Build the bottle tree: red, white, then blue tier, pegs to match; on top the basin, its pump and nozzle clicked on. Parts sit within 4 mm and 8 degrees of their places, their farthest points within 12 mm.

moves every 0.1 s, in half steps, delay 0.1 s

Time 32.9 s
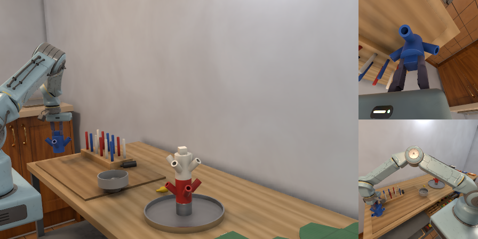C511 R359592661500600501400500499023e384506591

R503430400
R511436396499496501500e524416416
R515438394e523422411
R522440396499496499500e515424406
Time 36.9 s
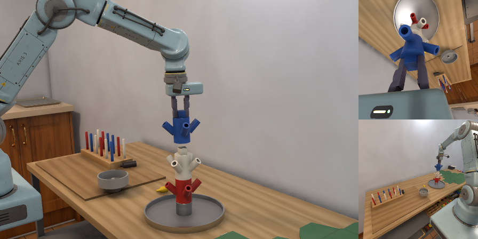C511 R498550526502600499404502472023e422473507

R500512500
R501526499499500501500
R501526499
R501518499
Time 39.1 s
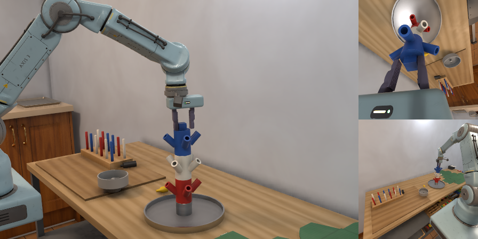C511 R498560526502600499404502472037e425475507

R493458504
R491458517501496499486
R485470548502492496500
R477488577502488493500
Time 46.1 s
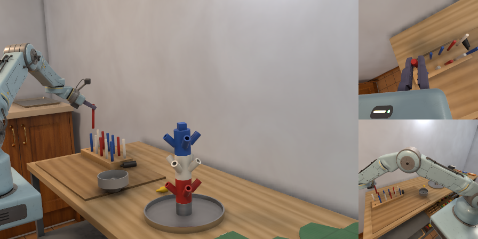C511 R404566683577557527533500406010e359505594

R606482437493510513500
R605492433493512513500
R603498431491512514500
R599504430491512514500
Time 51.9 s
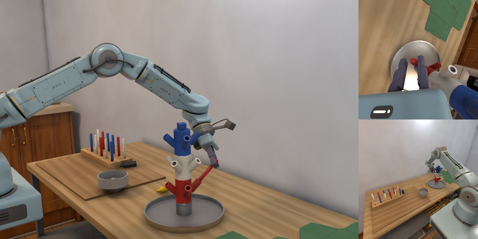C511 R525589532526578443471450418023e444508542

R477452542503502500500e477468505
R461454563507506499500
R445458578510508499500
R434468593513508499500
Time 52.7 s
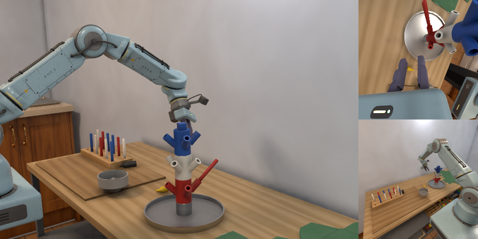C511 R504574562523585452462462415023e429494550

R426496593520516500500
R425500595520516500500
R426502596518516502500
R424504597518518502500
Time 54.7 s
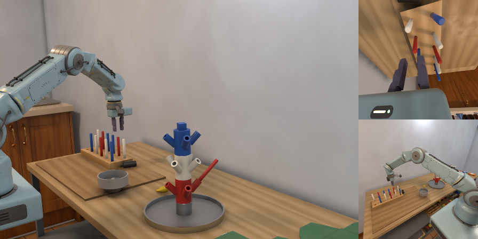C511 R428590658501600500421500438023e401510587

hold
hold
hold
R501500499
R501508499
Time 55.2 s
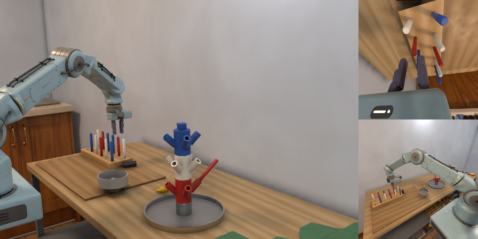C511 R428593658501600500421500438023e402511588

R500520500
R500532500
R501538501
R504534502
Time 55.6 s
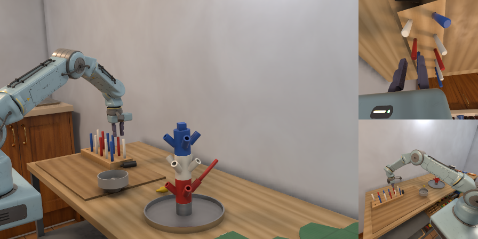C511 R428597658500600500421500438023e402513588

R504524502
R503514503
hold
hold
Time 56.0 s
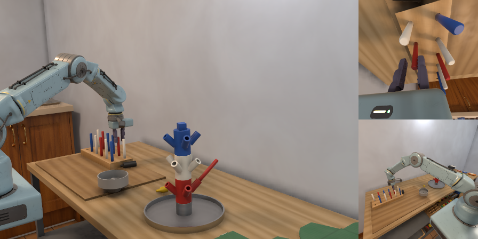C511 R429603659500600500421500438023e403517590

R499498499500500500477
R500500500
hold
hold
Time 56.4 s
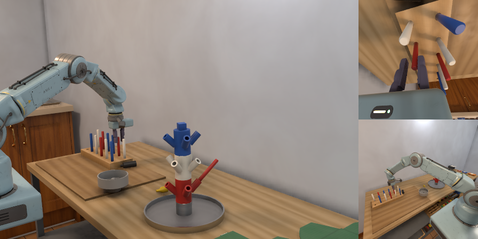C511 R429603659500600500421500438017e403517590

hold
hold
hold
hold
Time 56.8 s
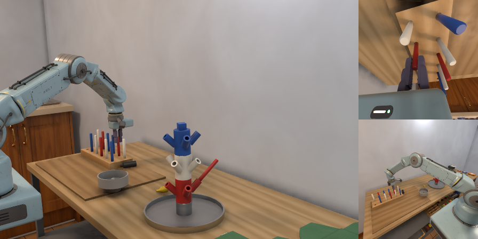C511 R429603659500600500421500438010e403517590

R500484500
R500466500
R500446500500502500500
R501430499497504500500
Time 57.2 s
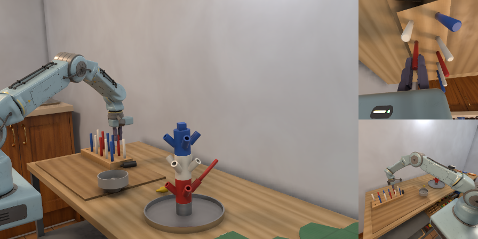C511 R429599659501600500421500438010e403515589

R509410497493512498500
R520394492490520496500
R539392482486524494500
R559402471483530494500
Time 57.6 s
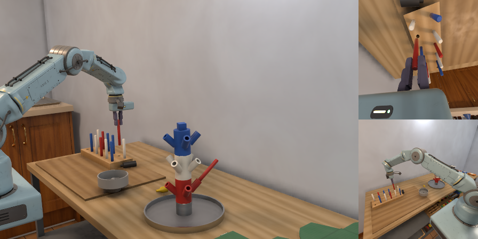C511 R431580658502600496416499446010e400509587

R580430459483534491500
R594458445482536490500
R599484433480538488500
R598504426480538485500
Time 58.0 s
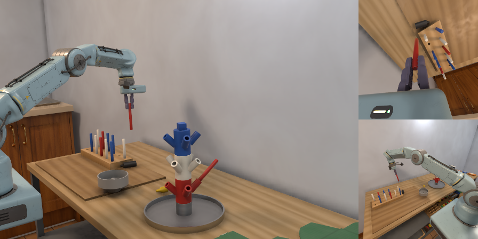C511 R447563649506598483405500468010e404513587

R591514421481538483500
R584520417481540480500
R575524411481540480500
R570526408482538478500
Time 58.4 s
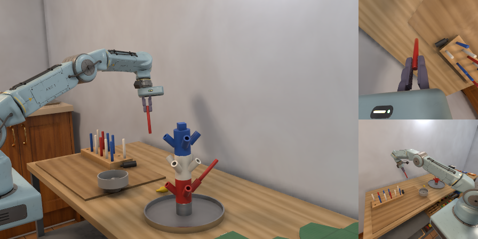C511 R467566632510594466401510498010e413517584

R563526404483536477500
R557526398484536474500
R547524393484534474500
R540522392484532474500
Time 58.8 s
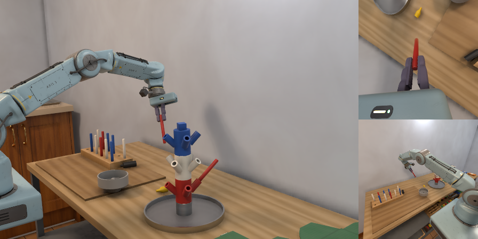C511 R482571610514586451407528524010e417513579

R534520382485530473500
R525518382488526476500
R517516382489522477500
R512518380489520477500
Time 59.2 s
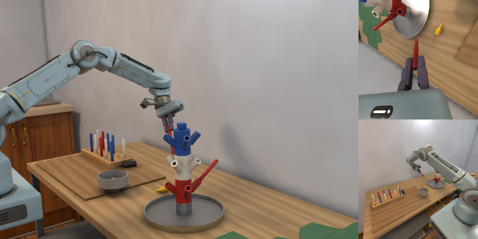C511 R489576585517577439422548540010e417506575

R506522397492516483500
R504526418495512489500
R507526446496506493500
R506522469
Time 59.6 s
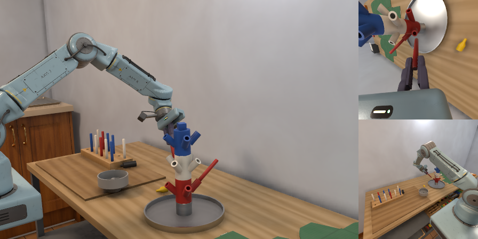C511 R491581562518571432434560545010e417501571

R503514489
hold
hold
hold
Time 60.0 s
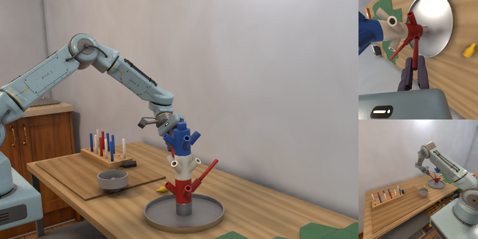C511 R492584558519570431436562545010e419502570

hold
R500506494501498501500
R502512487
R503512486
R505512487
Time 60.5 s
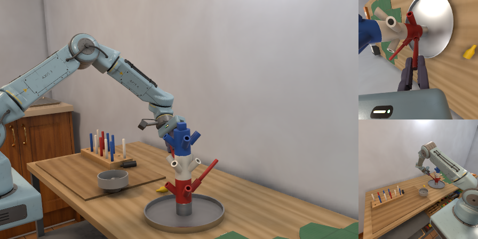C511 R492586556519571432435561545010e419502570

R505514487
R505518482
R505522479
R506526477
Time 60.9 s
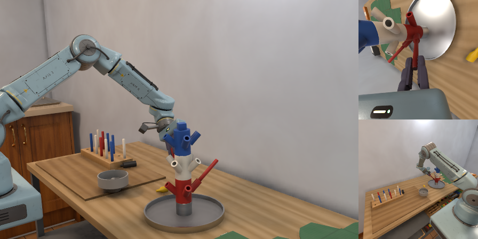C511 R493588554520571432435561545010e420503569

R506526475
R506524475
R505518482
hold
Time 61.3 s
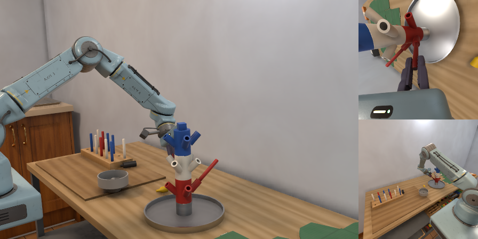C511 R494592550520571432435561545010e422505569

hold
R502506496
R500502500500500500513
hold
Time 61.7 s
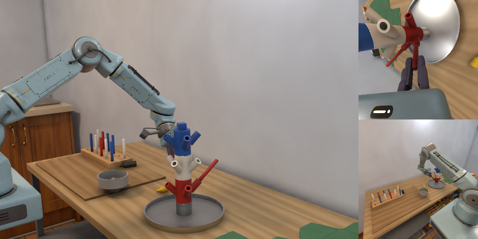C511 R494592551520570432435562545011e422505569

R500500500
hold
R500496503
R494490514
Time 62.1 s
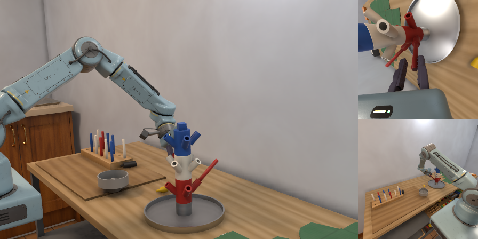C511 R494592550520570432435562545023e422505569

R490480527
R482470542504502499500
R473466556509506497500
R457472574514514495500
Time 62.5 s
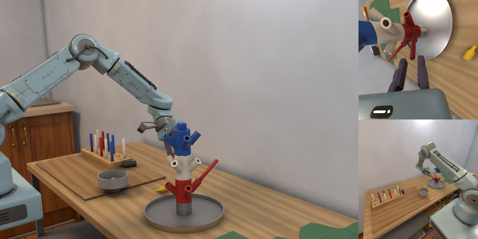C511 R491587558520572433436561547023e419503570

R442480592521520493500
R434488596526526495500
R430492598530532494500
R432496593531536495500
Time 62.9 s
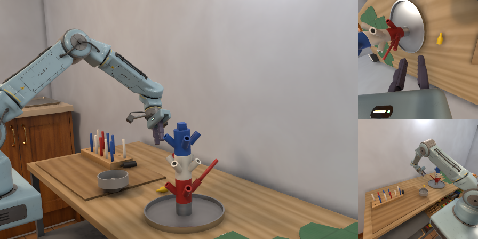C511 R478583578513582444449554567023e412498573

R433500592530536496500
R432502593531540498500
R432504591531542501500
R436504586530542502500
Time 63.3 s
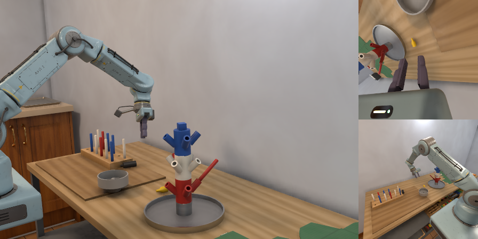C511 R462583598502593462473537589023e406495574

R436506586528544503500
R435506588528544506500
R435506585525544509500
R436508586524544510500
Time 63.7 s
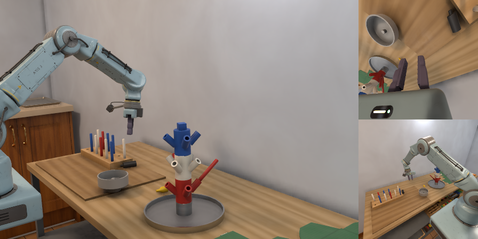C511 R448584618489598484504516599023e402494576

R435510588524542513500
R432512591521542516500
R429516590519542517500
R426520593518538519500e477524528
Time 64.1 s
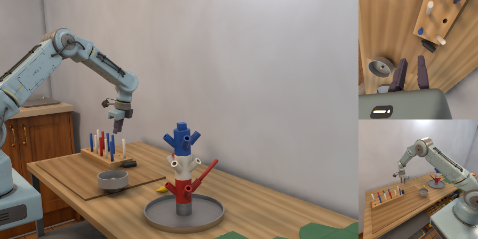C511 R433586637477597506535503594023e398496580

R427522592515534519500
R433532584512528516500
R439540572510522513500
R457544547505514509500
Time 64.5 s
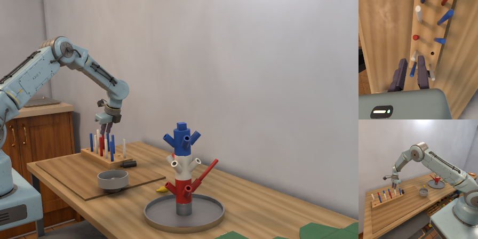C511 R417592657468592523557499582023e394503586

R473548526
R484544512
R486534505
R490520501
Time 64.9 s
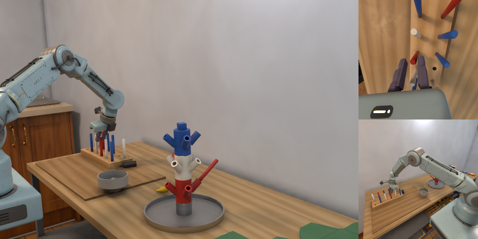C511 R411601662467591525560500580023e392510591

hold
hold
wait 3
R501498499
hold
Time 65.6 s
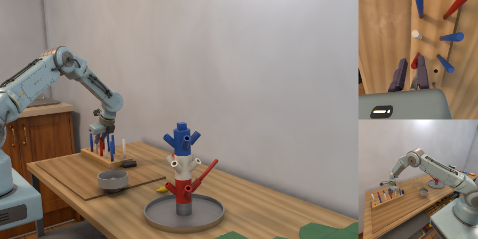C511 R410602662467591525560499580023e391511592

hold
hold
R501500501500502500477
hold
hold
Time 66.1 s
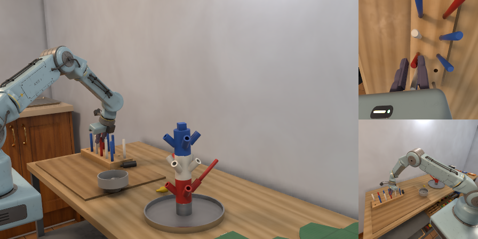C511 R411602662467591526561499579016e391510592

hold
hold
hold
R500498500
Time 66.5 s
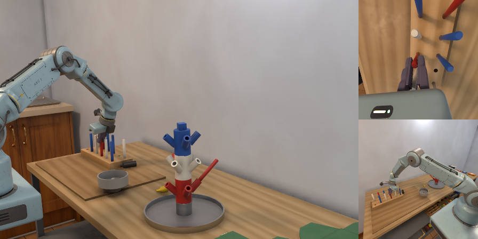C511 R411602662467591526561499579010e391510592

R499484499500498500500
R499468499
R501450499
R501436499501500499500
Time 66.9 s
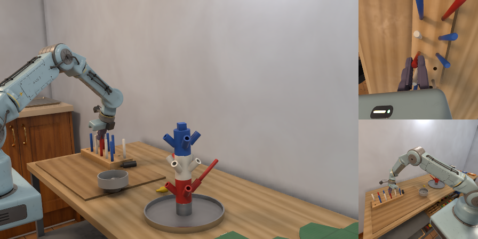C511 R410597662467591525560499580010e391508591

R507414496502502496500
R516402488502504493500
R533398474503504492500
R548404457503504489500
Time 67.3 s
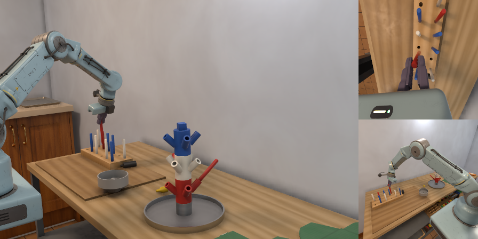C511 R413578660471592528561496579010e388498585

R565426438505506487500
R574446421506508486500
R578470408506508486500
R574486404505508485500
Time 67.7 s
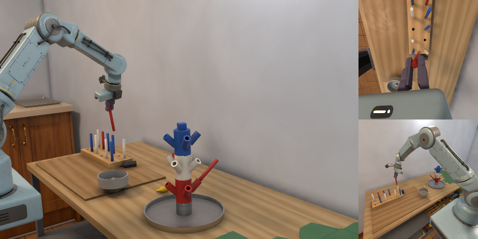C511 R428563645482593533564486575010e389484573

R571500401506508483500
R564506399506508483500
R562512394506508483500
R559514391507508482500
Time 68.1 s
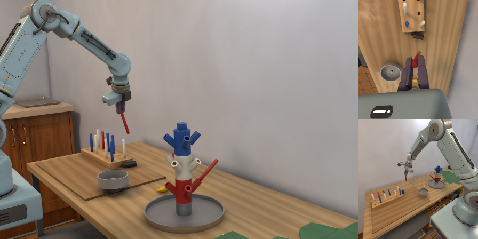C511 R443563623496593538566475570010e391474560

R553516391509510483500
R549518389509510483500
R543518386509508483500
R538520386509508483500
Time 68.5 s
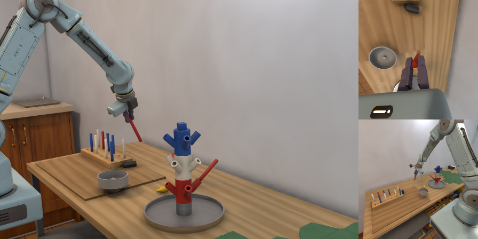C511 R454567598510589544567461564010e396468546

R532518392507508485500e523486434
R529514397507508485500e520488440
R523514397507506485500
R521514397507506487500
